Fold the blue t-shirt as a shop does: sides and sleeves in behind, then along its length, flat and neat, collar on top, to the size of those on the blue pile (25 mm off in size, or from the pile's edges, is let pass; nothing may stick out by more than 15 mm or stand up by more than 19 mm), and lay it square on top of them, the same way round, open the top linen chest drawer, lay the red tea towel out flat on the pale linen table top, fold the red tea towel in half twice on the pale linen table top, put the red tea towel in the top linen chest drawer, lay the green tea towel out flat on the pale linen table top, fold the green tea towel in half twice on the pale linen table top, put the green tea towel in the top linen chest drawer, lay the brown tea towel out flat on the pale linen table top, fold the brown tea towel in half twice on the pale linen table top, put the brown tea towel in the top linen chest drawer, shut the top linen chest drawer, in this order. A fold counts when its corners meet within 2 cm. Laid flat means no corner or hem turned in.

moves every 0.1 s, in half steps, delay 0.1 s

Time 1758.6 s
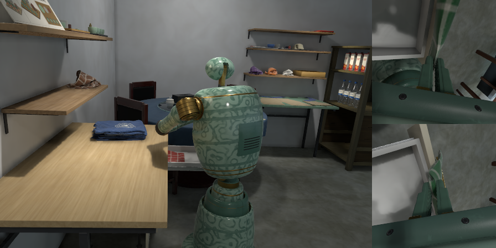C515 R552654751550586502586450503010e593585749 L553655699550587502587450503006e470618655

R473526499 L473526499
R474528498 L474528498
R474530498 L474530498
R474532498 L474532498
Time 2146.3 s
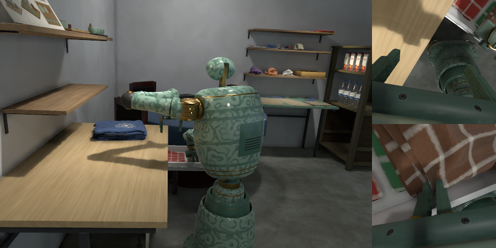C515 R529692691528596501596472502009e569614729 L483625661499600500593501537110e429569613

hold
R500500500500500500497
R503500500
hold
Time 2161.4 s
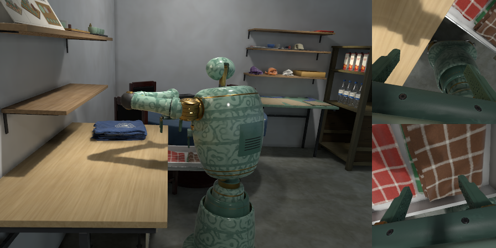C515 R526666716504600500600496502077e591599744 L483625661499600501593501537110e429569613

R520488546500500506500
R521488548500500506496
R520488549502500507500
R521490550502500507500
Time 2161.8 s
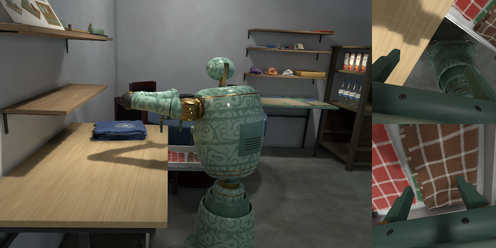C515 R530664726500600500600500502073e600597746 L483625661499600501593501537110e429569613

R521490548500500506500
R521490548500500506497
R521490548500500506500
R520490543500500506500
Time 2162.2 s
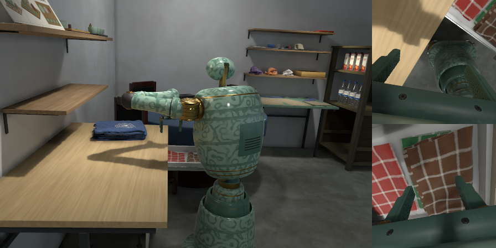C515 R535662736496600500600504503070e609595746 L483625661499600501593501537110e429569613

R513492529
R506496511500500503500
hold
R500500497
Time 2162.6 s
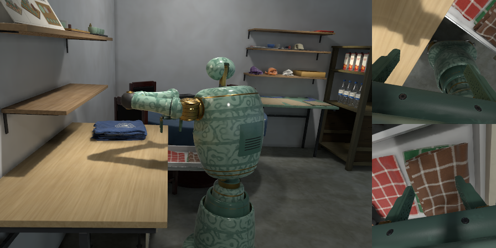C515 R537661742493600499600507503070e613595746 L483625661499600500593501537110e429569613

hold
hold
R521502498502500504496
R542504496502500510492
R554506493499500513500
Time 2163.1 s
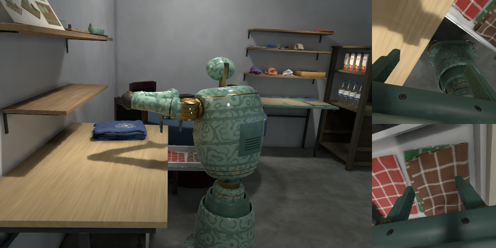C515 R540662741491600500600509503062e619595744 L482625661499600500593501537110e429569613

R551506493499498513496
R549506494500498511500
R551504496500498511496
R551504496499500513500
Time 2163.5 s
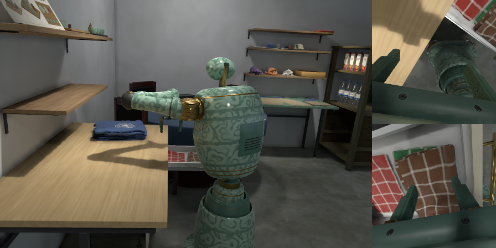C515 R551663740482598500598518504054e634594740 L483625661499600500593501537110e429569613

R552506494499500513496
R552506494500498511500
R548504496500498511500
R528502496500500508500
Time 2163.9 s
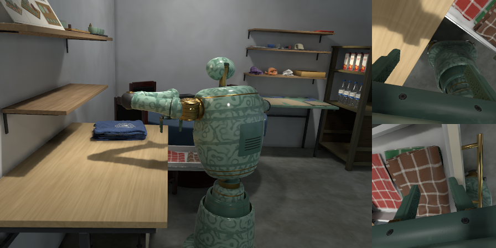C515 R562664739473596499596527504050e647590733 L483625661499600501593501537110e429569613

R511500497
R501500499
hold
R507502498500500500497
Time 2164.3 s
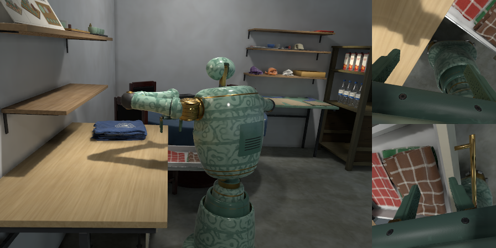C515 R564665739471596499595529504050e649589732 L483625661499600500593501537110e429569613

R536510488500500506500
R567518478499500513500
R579524475499500516500
R571526474499498516495
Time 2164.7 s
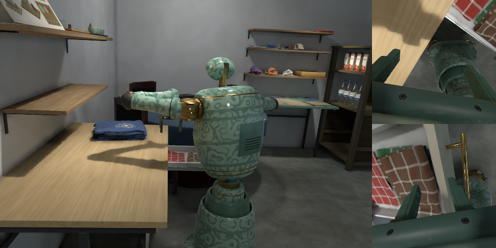C515 R574667736465594499594535504047e659583725 L483625661499600501593501537110e429569613

R560528477499498516500
R549528480499500516497
R536530482499500516500
R524530484499500516500
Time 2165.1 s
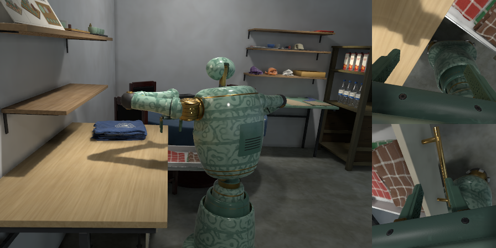C515 R586674731455589498589545504039e664577719 L483625661499600500593501537110e429569613

R511532488499500513500
R500534489499500510497
R490538490
R483538492
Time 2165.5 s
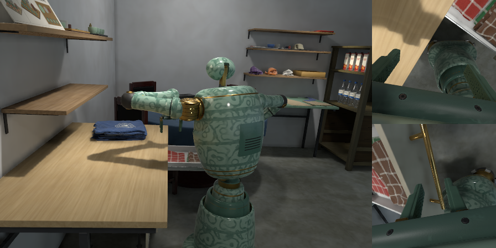C515 R587681729447585497585553504036e663581720 L483625661499600501593501537110e429569613

R479534493
R477532495
R480528498
R484524499
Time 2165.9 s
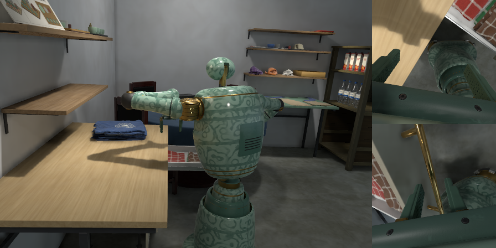C515 R583689727447585497585553504036e659588723 L483625661499600501593501537110e429569613

R486522500
R487520499
R490516499
R492512500
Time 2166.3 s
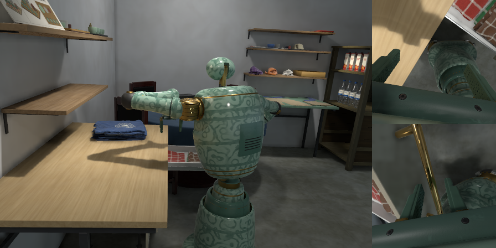C515 R580693727447585497585553504036e657593724 L483625661499600500593501537110e429569613

hold
hold
hold
hold
R500500500500500500464
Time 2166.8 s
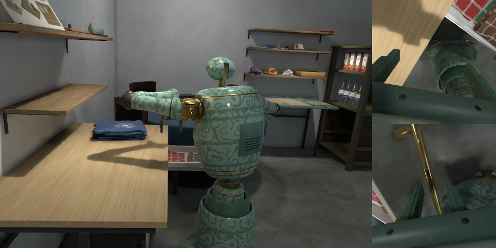C515 R579695727447585497585553504036e656594725 L483625661499600500593501537110e429569613

hold
hold
hold
hold
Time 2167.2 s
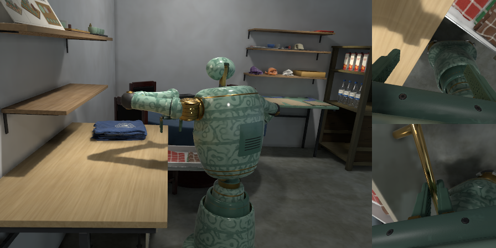C515 R579695727447585497585553504012e656594725 L483625661499600500593501537110e429569613

hold
R499500499
R493500499
R487500499
R480500498
R474500498
R469498498
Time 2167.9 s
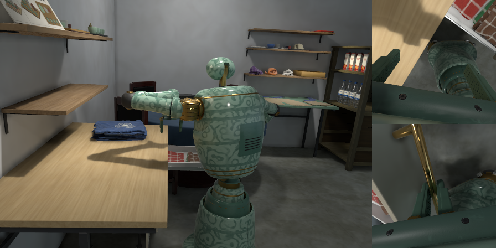C515 R576695727447585498585553504012e655596725 L483625661499600501593501537110e429569613

R465498497
R462498497
R456498497
R452498496
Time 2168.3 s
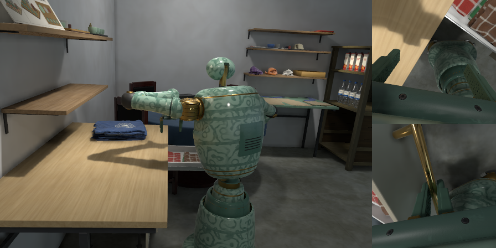C515 R569695727448585498585552504012e651600727 L483625661499600500593501537110e429569613

R449498496499500504500
R450498497499500507500
R452498496499500510500
R452498496499500510500
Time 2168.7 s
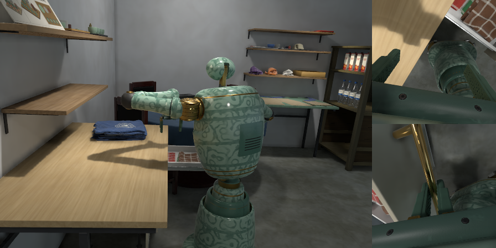C515 R559695726446584497584554504012e646606728 L483625661499600500593501537110e429569613

R450498497499500510500
R450496497499500510500
R450496497500500511500
R450496497500500511500
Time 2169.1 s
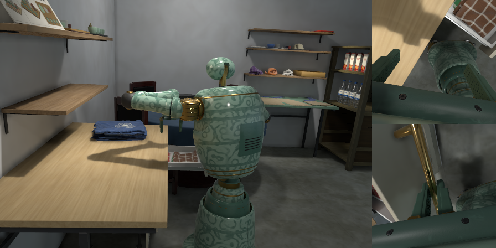C515 R549695726441581497581559504012e641611729 L483625661499600500593501537110e429569613

R452496496500500511500
R452496496499500510500
R452496496499500510500
R452496496499500510500
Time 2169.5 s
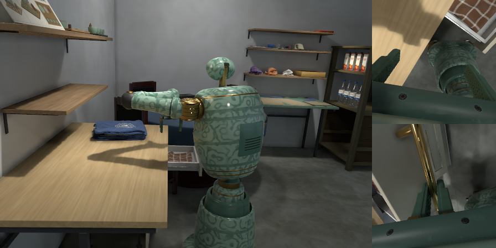C515 R538695725436577497577564504012e635616729 L483625661499600500593501537110e429569613

R453496497499500510500
R453496497499500510500
R453496497499500510500
R452496496500502511500
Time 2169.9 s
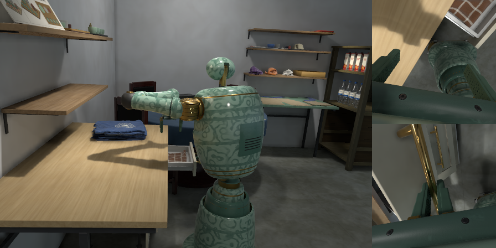C515 R528694725431573496573569504012e629620729 L483625661499600500593501537110e429569613

R453496497500502511500
R453496497499500510500
R453496497499500510500
R453496497499500510500
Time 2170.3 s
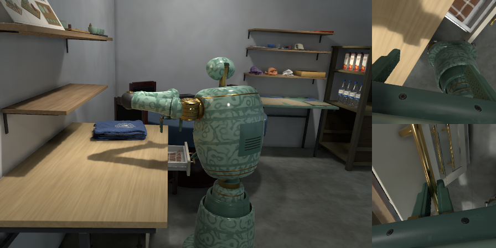C515 R518694724427568496568573504012e622624728 L483625661499600500593501537110e429569613

R453496497499500510500
R453496497500500508500
R453496497500502508500
R453496497499500510500
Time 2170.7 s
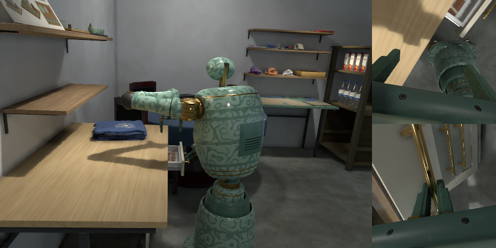C515 R508694724423563496563577504012e614628727 L483625661499600500593501537110e429569613

R453494497499500510500
R453496497500500508500
R456496497499500507500
R462496497
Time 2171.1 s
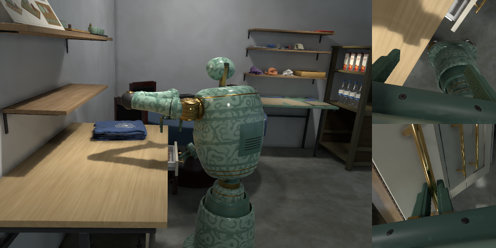C515 R498694723419559496558581503012e606630726 L483625661499600500593501537110e429569613

R469496498
R472496498
R476496499
R480496498
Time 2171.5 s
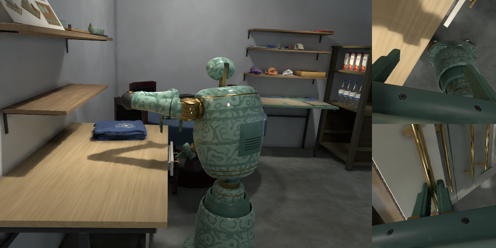C515 R491694723419558495558582503012e600630726 L483625661499600500593501537110e429569613

R486496498
R490496499
hold
hold
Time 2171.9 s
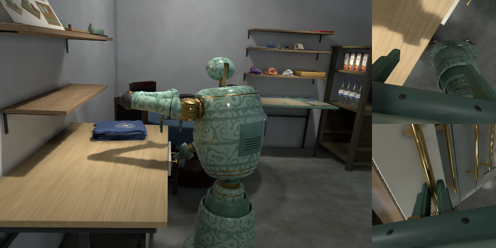C515 R488694723419558495558582503012e598630726 L483625661499600500593501537110e429569613

hold
R494498500
R489500500
R482500499
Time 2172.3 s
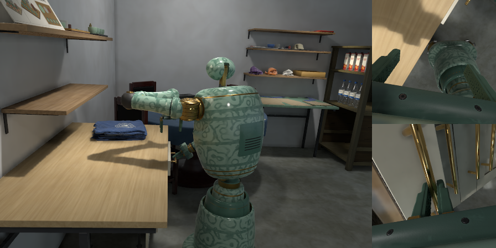C515 R487694722418558495558582503012e597630726 L483625661499600501593501537110e429569613

R479500499
R476500499
R476500499
R476500499
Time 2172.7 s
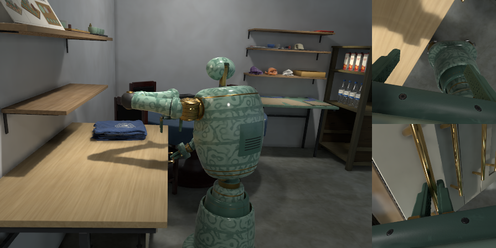C515 R482694722418557495557582503012e591629725 L483625661499600501593501537110e429569613

R477500498
R479500499
R480500498
R484500499500502500500
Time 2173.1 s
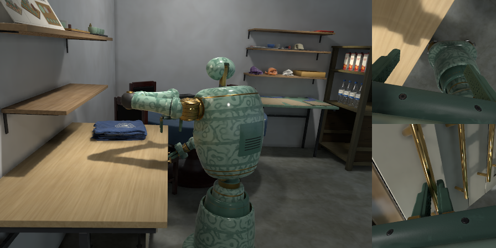C515 R478694722418557495557582503012e587629725 L483625661499600500593501537110e429569613

R487500499
hold
hold
hold
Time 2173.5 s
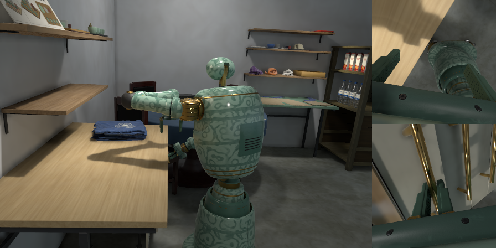C515 R476694722418558496557582503012e585629724 L483625661499600500593501537110e429569613

R493500499
R487500499
R484500499
R484500499
R487500499
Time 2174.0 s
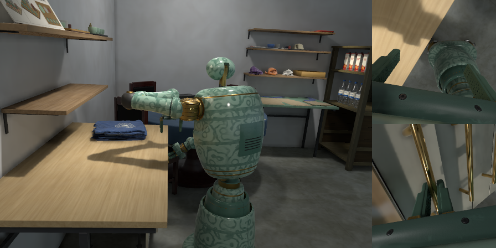C515 R474694722418557496557582503012e582628724 L483625661499600500593501537110e429569613

R490500499
R493502499
R493502499
R496502499
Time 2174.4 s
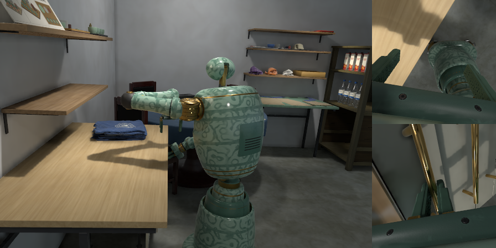C515 R471694722418557496557582503012e579627723 L483625661499600500593501537110e429569613

R499502499
hold
R500502500
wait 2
R499502499
R496502499
hold
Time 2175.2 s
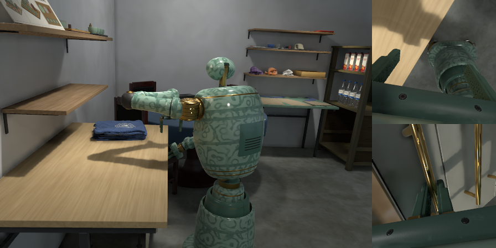C515 R470694722418557496557582503012e578627723 L483625661499600501593501537110e429569613

hold
R493502499
R490502499
hold
hold
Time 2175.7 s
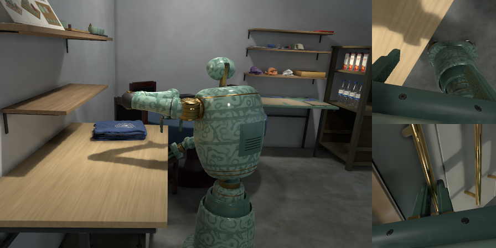C515 R470694722418557496557582503012e578627723 L483625661499600501593501537110e429569613

R496502499 L497500500
R499502499500500500524
hold
hold
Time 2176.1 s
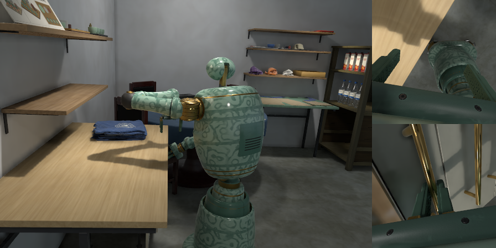C515 R470694722418558496557582503032e578627723 L482625661499600500593501537110e429569613

hold
hold
R501498501
R503496500
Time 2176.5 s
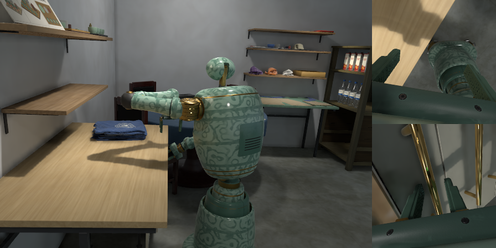C515 R469694722418557496557582503036e578627723 L482625661499600501593501537110e429569613

R513490501
R524484501
R530478501
R530478501500500500503
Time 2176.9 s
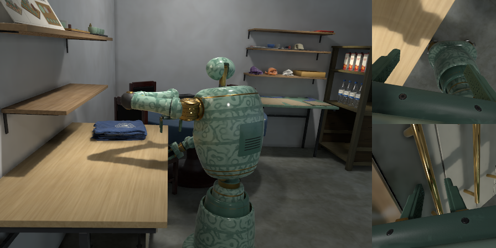C515 R473692722418558496557582503036e584628724 L483625661499600501593501537110e429569613

R528478502
R530478501500500500517
R541474500
R552466503500500497531
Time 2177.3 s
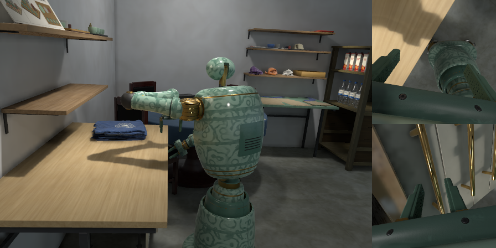C515 R479687722419558496558582503036e593628727 L482625661499600500593501537110e429569613

R558464503498500496500
R558464503498498496519
R557466501500498494500
R557464501501500496515
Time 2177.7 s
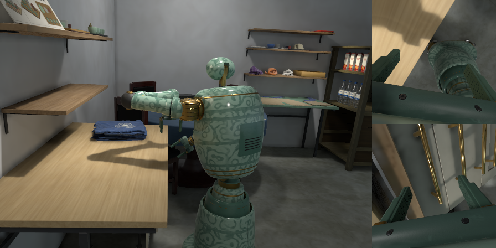C515 R491680723420560496560580503081e606624731 L483625661499600501593501537110e429569613

R559464501501500496500
R558464503498500496514e557474510
R557464504498498496500
R554468501500498494500
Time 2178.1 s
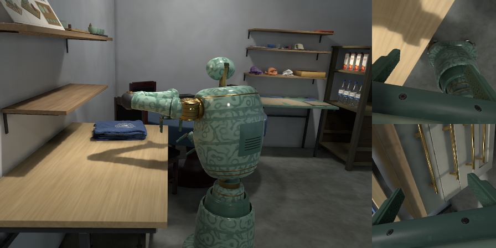C515 R504672724422563496563578503110e618619733 L483625661499600501593501537110e429569613

R534478502
R511492500
hold
hold
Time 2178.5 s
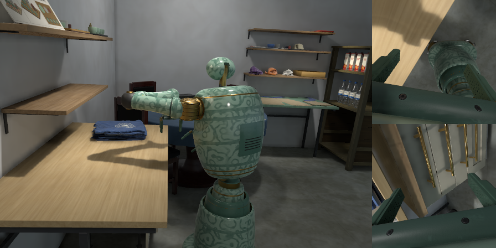C515 R510668724424565496564576503110e622616734 L483625661499600500593501537110e429569613

hold
hold
hold
hold
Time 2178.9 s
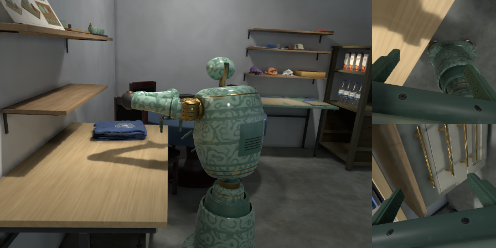C515 R510669724424565496564576503110e622616734 L483625661499600500593501537110e429569613

hold
hold
hold
hold
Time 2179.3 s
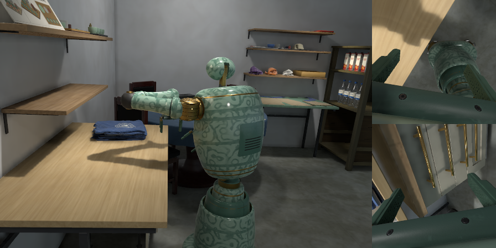C515 R510669724424565496564576503110e622616734 L483625661499600500593501537110e429569613

done
